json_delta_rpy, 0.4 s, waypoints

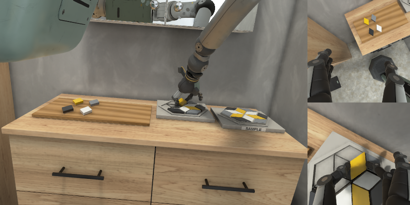R 734 -378 44, 57 8 -82, 43 -88 22, 36, tips 0 -29 145, 23 88 140, 0 24 147, -23 88 140. L 426 264 334, 41 -13 -90, -51 -85 -11, 126, tips 0 76 145, 23 -74 147, 0 -74 147, -23 -74 147. Base. Camera -208 -209 315, 96 -4 -29, -2 -100 7

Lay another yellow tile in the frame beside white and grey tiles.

{"right": {"position": {"x": -3.7, "y": -0.5, "z": -0.9}, "rotation": {"roll": -0.5, "pitch": -0.2, "yaw": 0.5}, "grip": 0.17, "thumb": {"thumb_x": 0.0, "thumb_y": 4.5, "thumb_z": -1.0}, "index": {"index_x": 0.0, "index_y": -0.3, "index_z": 0.2}, "middle": {"middle_x": 0.0, "middle_y": -4.9, "middle_z": -1.0}, "ring": {"ring_x": 0.0, "ring_y": -0.9, "ring_z": 0.2}}, "left": {"position": {"x": -0.1, "y": -0.3, "z": 0.1}, "rotation": {"roll": 0.0, "pitch": -0.1, "yaw": 0.0}}, "base": {"forward": -0.6, "left": -0.5, "turn_left": 0.0}}
